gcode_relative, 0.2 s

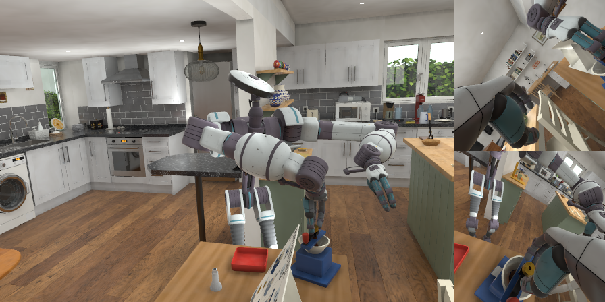R 723 25 180, 2 -3 -100, -75 66 -3, 38, tips 22 29 153, 34 87 154, 9 88 154. L 744 296 231, 57 7 -82, -76 44 -49, 45, tips 21 -25 153, 33 -91 154, 9 -90 154. Base. Camera 1728 -460 691, -96 18 -20, 19 98 -5

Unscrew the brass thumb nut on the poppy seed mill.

T1 G91 G1 X0.1 Y0.0 Z0.3 A0.1 B0.2 C-23.6 S38.0
T2 G91 G1 X0.0 Y0.0 Z0.0 A0.0 B0.0 C0.0 S45.5
